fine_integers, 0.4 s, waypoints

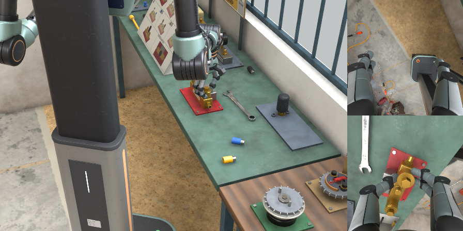R 324 -278 71, 0 0 -100, -85 53 0, 26, tips 0 -22 145, 12 20 145, -12 22 146. L 332 269 195, 25 8 -97, -1 -100 -8, 126, tips 0 75 145, 12 -74 147, -12 -74 147. Base. Camera -1138 -524 1043, 78 20 -59, 24 -97 -1
32366,-27766,7094,-15176,27497,54,2569,0,-2185,14452,1151,2038,14544,-1152,2150,14634,33209,26938,19499,-30382,342,-3776,12610,0,7515,14544,1152,-7409,14653,-1151,-7409,14653,0,0,0

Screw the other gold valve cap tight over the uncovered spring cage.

32358,-27809,7077,-1920,31362,74,977,0,289,13407,1152,296,13911,-1151,25,13801,33166,26924,19521,-30383,342,-3780,12610,0,7516,14543,1152,-7410,14652,-1151,-7410,14652,-5,-8,-1
